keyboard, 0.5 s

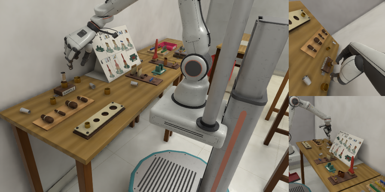R -317 384 962, -27 95 18, -58 -1 -82, 31, tips 21 30 176, 21 103 178, 9 62 105, -14 57 94, -30 56 85. Base. Camera 535, 4 49 87, 100 -8 0

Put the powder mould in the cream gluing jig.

> a32 f57 w83 i3 e5 j3
